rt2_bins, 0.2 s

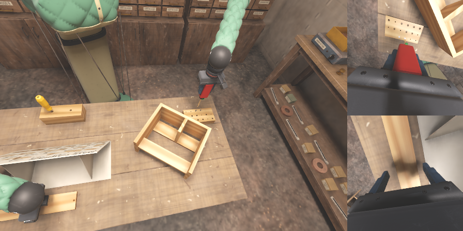R 668 -509 61, -16 -29 -94, -89 46 0, 90. L 655 329 232, 0 1 -100, -42 -91 -1, 42. Base. Camera 950 -182 868, -35 39 -85, 58 80 13

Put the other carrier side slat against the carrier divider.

0 127 126 117 128 128 130 46 128 128 128 128 128 128 181 128 128 128
